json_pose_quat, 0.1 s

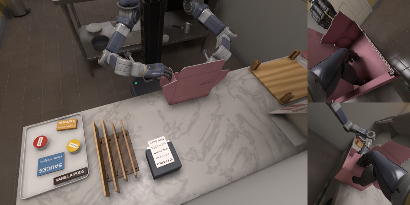R 502 -157 932, 2 43 -90, 3 90 43, 42, tips 15 17 124, 21 75 125, 4 75 126, -13 77 122, -28 79 109. L 554 16 838, 15 -2 -99, 4 100 -1, 75, tips 15 -1 125, 21 -90 126, 4 -92 125, -13 -92 122, -28 -93 108. Base. Camera 1029 -406 1567, -52 20 -83, 33 94 3
{"right": {"position": [0.502, -0.157, 0.932], "rotation": [0.007, 0.017, 0.976, 0.219], "gripper": 0.042, "thumb": [0.015, 0.017, 0.124], "index": [0.021, 0.075, 0.125], "middle": [0.004, 0.075, 0.126], "ring": [-0.013, 0.077, 0.122], "little": [-0.028, 0.079, 0.109]}, "left": {"position": [0.554, 0.016, 0.838], "rotation": [0.075, 0.018, 0.997, -0.008], "gripper": 0.075, "thumb": [0.015, -0.001, 0.125], "index": [0.021, -0.090, 0.126], "middle": [0.004, -0.092, 0.125], "ring": [-0.013, -0.092, 0.122], "little": [-0.028, -0.093, 0.108]}, "base": [0.000, 0.000, 0.000]}

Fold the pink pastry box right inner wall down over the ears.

{"right": {"position": [0.504, -0.142, 0.916], "rotation": [0.002, 0.018, 0.978, 0.207], "gripper": 0.044, "index": [0.021, 0.076, 0.125], "middle": [0.004, 0.077, 0.125], "ring": [-0.012, 0.076, 0.122]}, "left": {"position": [0.553, 0.018, 0.820], "rotation": [0.071, 0.018, 0.997, 0.001], "gripper": 0.072, "thumb": [0.016, -0.007, 0.125], "middle": [0.004, -0.090, 0.125], "ring": [-0.013, -0.092, 0.121], "little": [-0.028, -0.093, 0.107]}}
